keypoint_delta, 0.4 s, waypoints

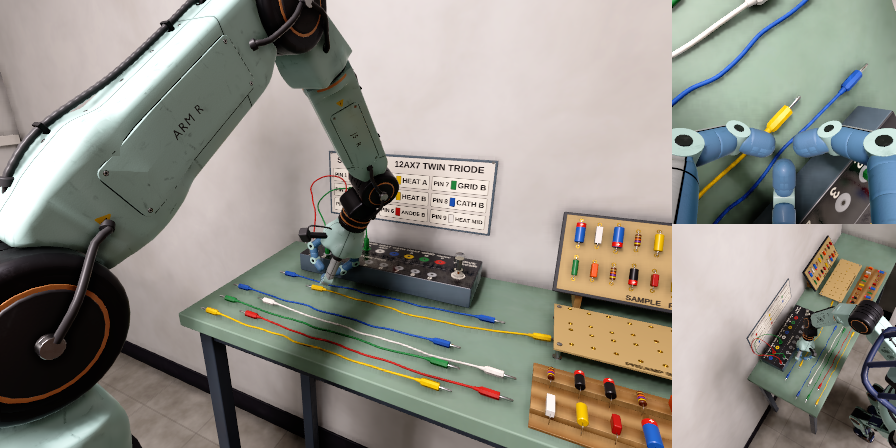R -34 387 747, -39 88 27, 14 -23 96, 16, tips 0 -16 132, 14 8 132, -14 8 133. Base. Camera 428, -1 34 94, 100 3 0

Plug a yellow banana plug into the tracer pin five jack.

R494535499502500508503502499t500500500i500500500m499500500
